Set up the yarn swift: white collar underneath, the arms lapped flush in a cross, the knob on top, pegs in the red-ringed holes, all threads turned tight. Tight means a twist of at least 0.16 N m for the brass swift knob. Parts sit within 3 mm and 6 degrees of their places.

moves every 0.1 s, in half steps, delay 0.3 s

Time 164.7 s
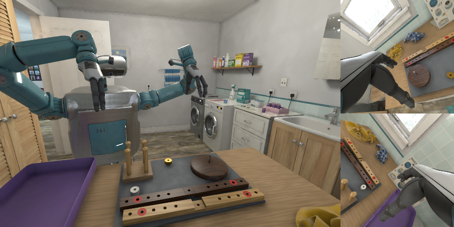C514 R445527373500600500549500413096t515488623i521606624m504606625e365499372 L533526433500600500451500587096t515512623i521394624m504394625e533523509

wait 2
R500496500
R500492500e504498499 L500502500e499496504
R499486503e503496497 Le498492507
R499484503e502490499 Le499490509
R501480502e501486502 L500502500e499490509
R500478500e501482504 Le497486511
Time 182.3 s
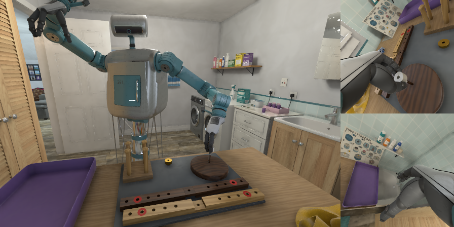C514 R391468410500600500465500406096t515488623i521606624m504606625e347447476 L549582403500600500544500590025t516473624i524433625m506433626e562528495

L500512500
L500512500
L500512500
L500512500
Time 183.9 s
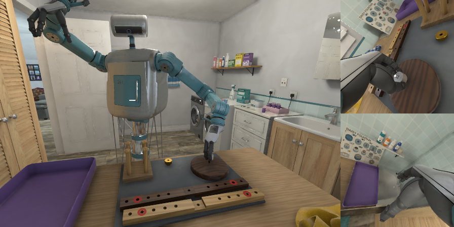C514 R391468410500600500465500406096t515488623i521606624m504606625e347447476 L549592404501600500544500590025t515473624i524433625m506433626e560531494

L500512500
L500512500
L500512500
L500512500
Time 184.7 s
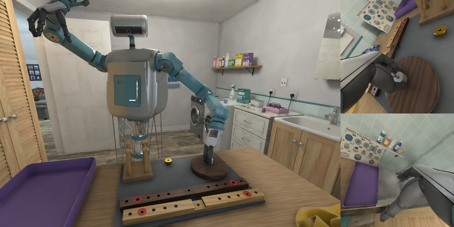C514 R391468410500600500465500406096t515488623i521606624m504606625e347447476 L549597404501600500544500590025t515473624i524433625m506433626e558533494

Lt500491498i500504499m500505498
L500498500t501498500i500501500m500501500
Lt501501500i500499500m500499500
L502494499t501501500i500498500m500499500
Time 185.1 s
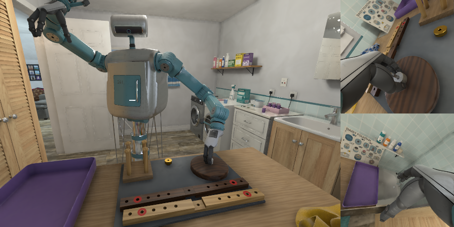C514 R391468410500600500465500406096t515488623i521606624m504606625e347447476 L549597403501600500544500590025t514473625i524434625m506433626e558533494

L502484499500498500500t500502500i500497500m500498500
L500470500500496500500i500497500m500497500
L499444503500490500500t500507500i500494500m500493500
L499422496501482502500t500508500i500492500m500492500
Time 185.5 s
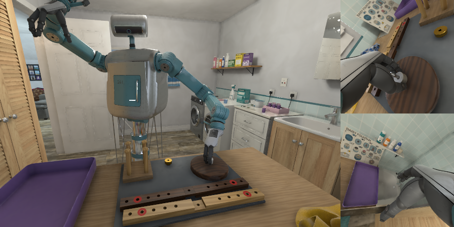C514 R391468410500600500465500406096t515488623i521606624m504606625e347447476 L549596403501600500544500590029t515475625i524432626m506431626e558533494

L490420476501478502500
L481436447500476500500
L473470420500474500500
L468500405500474500500
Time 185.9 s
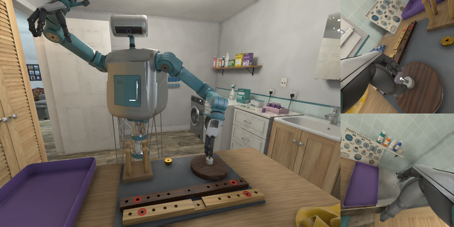C514 R391468410500600500465500406096t515488623i521606624m504606625e347447476 L549583403500600500535500594042t515481625i524425626m506424626e560530496

L465520402500474500500
L465528402498474501500
L466536404498474501500
L466540406498476501500
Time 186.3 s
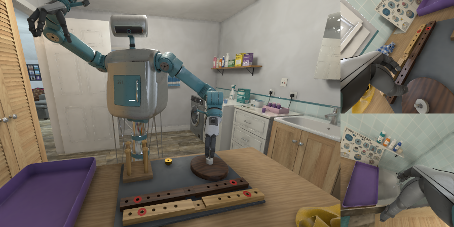C514 R391468410500600500465500406096t515488623i521606624m504606625e347447476 L543579386501600500517500598046t514484625i524422626m506422626e560531483

L464546406499476503500
L465548408499474503500
L467548414500476500500
L470546424499480498500
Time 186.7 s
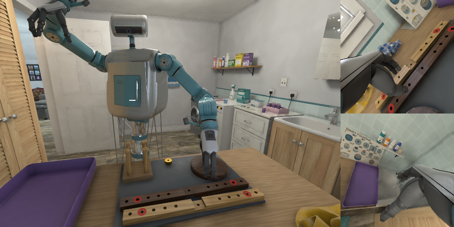C514 R391468410500600500465500406096t515488623i521606624m504606625e347447476 L536586366500600500499500600046t514484625i524422626m506422626e551536464

L476538445498484501500
L484530467498490501500
L492518488
hold
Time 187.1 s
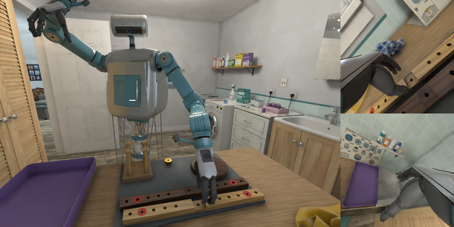C514 R391468410500600500465500406096t515488623i521606624m504606625e347447476 L530594350500600501484499599046t514484625i524422626m506422626e535540446

hold
hold
hold
L497516499
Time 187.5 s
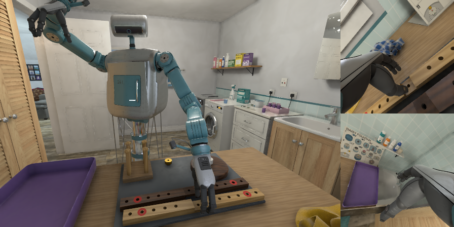C514 R391468410500600500465500406096t515488623i521606624m504606625e347447476 L528598346500600500479500598046t514484625i524422626m506422626e529540442

L496530501
L494526508
L495512516
L496504522
L499502523
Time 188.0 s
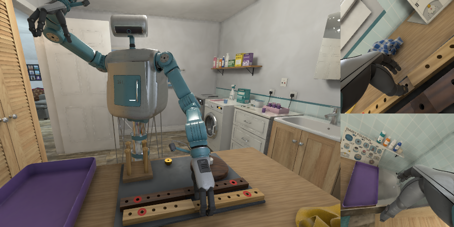C514 R391468410500600500465500406096t515488623i521606624m504606625e347447476 L528601346500600500479500598046t514484625i524422626m506422626e528541442

L511502515
L525506507502500499500
L533508504
L532508502t500502499m500500499
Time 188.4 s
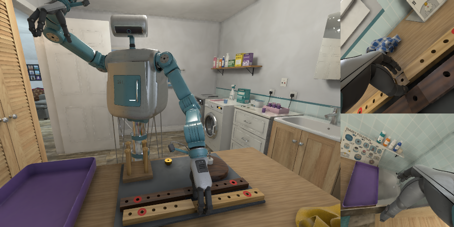C514 R391468410500600500465500406096t515488623i521606624m504606625e347447476 L527603350500600499479500598046t515483625i524422626m506422626e530543446

L521506502
hold
hold
hold
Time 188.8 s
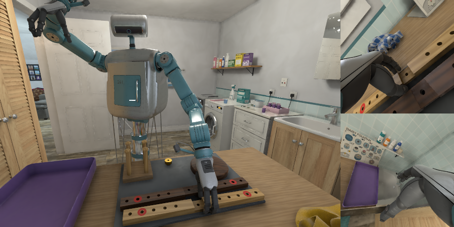C514 R391468410500600500465500406096t515488623i521606624m504606625e347447476 L532604351500600500479500598046t515483625i524422626m506422626e532542446

hold
L499502503t500496501i500506500m500504501
hold
L500502500t500496500i500506500m500505500
Lt500495500i500506500m500506500
Lt500495500i500506500m500506500
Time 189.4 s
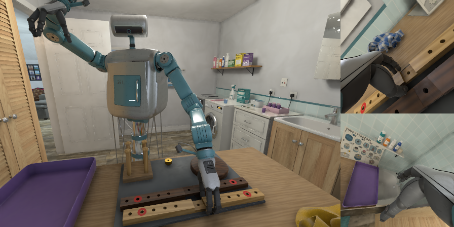C514 R391468410500600500465500406096t515488623i521606624m504606625e347447476 L534605351500600500479500598045t515483624i524423626m506423625e532542446

Li500503500m500505500
Lt500499499m500501499
Lt501488497i499508498m500506497
Lt502476493i498513496m500511495
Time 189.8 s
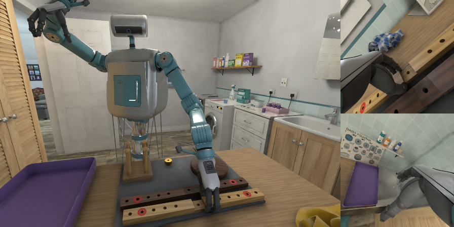C514 R391468410500600500465500406096t515488623i521606624m504606625e347447476 L534605351500600500479500598034t515478625i524430626m506430626e532542446

Lt503468490i498517495m500515495
L501490502498500507500
L503478501496500514500i498517495
L505470503m499514495
L505468509499500504500
L512464532501498502500
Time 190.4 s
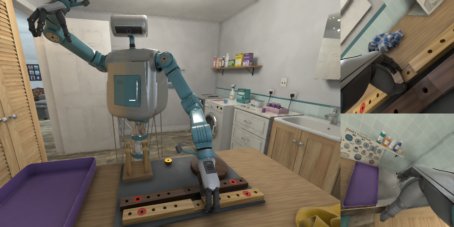C514 R391469410500600500465500406096t515488623i521606624m504606625e347448476 L534605352498600500479500598030t515477624i524432625m507432625e533542447

L521454554
L529448573
L533448580
L535452584500498500500
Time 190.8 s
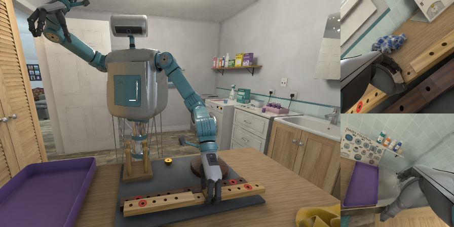C514 R391469410500600500465500406096t515488623i521606624m504606625e347447476 L535598354493600499479500598030t515477624i525432625m506432625e538541451

L533454586
L534458588
L536462589
L537468591501498502500
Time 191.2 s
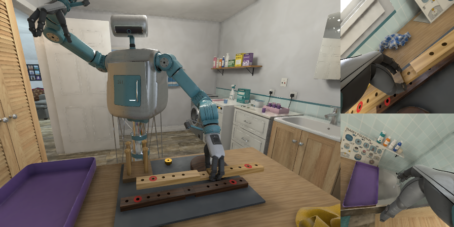C514 R392468410500600500465500406096t515488623i521606624m504606625e347448476 L542588370494600498478500598030t514477624i525432625m506432625e550539467

L537474591t505469489
L536490587
L532506576502498499500
L521518548
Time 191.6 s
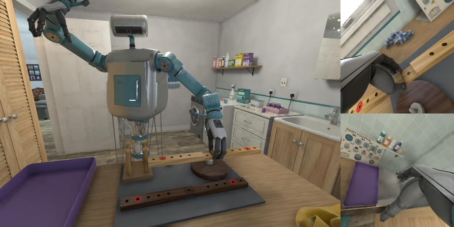C514 R391468410500600500465500406096t515488623i521606624m504606625e347448476 L548580387494600498478500597030t514477624i524432625m506432625e557535486

L509522522
L502518508
L501508502
hold
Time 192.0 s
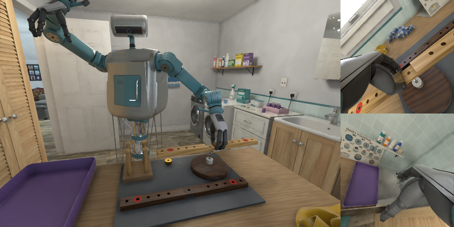C514 R391468410500600500465500406096t515488623i521606624m504606625e347448476 L555580404494600498476500597030t515477624i525432626m506432625e556534501

hold
hold
L501500497499500503500
L501502497497500503500
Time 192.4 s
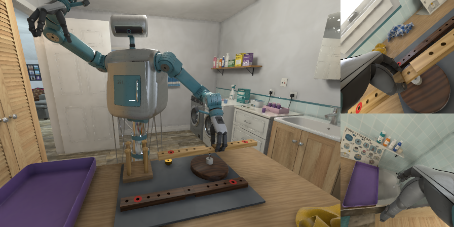C514 R391468410500600500465500406096t515488623i521606624m504606625e347447476 L555582405494600499476500597030t516477624i525432626m506432625e556534502

L501506497497500503500
L502510499
L500510500
L500510500
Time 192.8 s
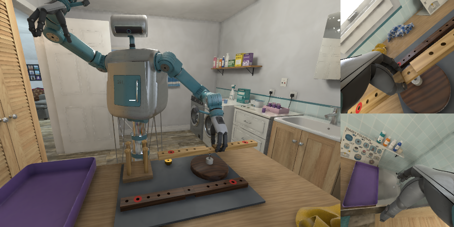C514 R391468410500600500465500406096t515488623i521606624m504606625e347447476 L556582405493600498476501597030t516477624i525432626m506432625e555534502

L500510500
L500512500
L500512500
L500510500
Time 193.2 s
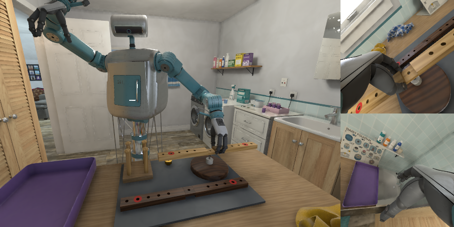C514 R391468410500600500465500406096t515488623i521606624m504606625e347447476 L556585404492600497476501597030t516477624i525432626m506432625e555535502

L498510501
L498510501
L500514500
L499514498
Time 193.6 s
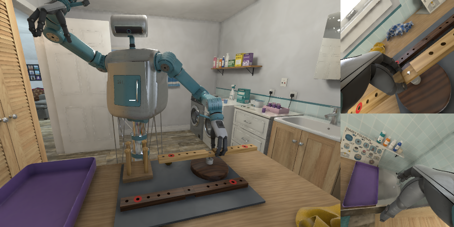C514 R391468410500600500465500406096t515488623i521606624m504606625e347447476 L556587404492600497476501597030t516477624i525432626m506432625e554536502

L500510500
L500508500
L500510500
L500508500
